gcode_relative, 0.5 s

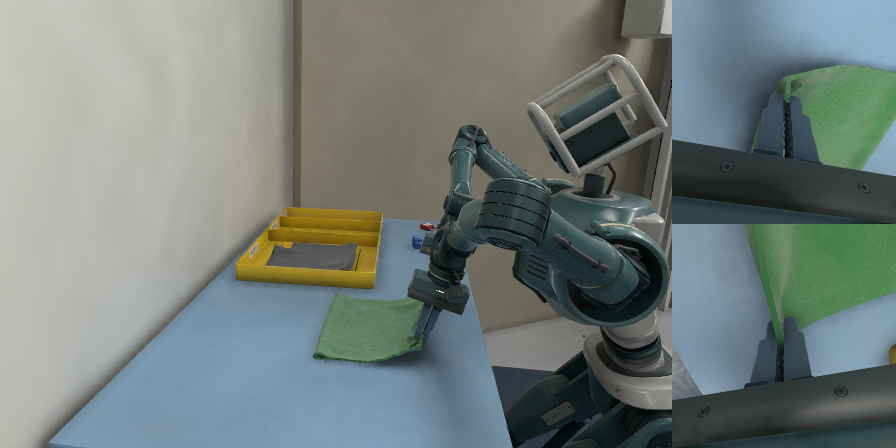R 332 -123 65, 25 14 -96, 97 -4 25, 3. L 355 143 64, 26 0 -96, 96 -1 26, 4. Base. Camera 383 1144 555, 15 -95 -26, -99 -16 2

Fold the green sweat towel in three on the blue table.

T1 G91 G1 X8.8 Y0.1 Z8.5 A-0.3 B8.3 C1.2 S1.4
T2 G91 G1 X4.3 Y0.0 Z1.6 A0.5 B6.0 C0.0 S3.8
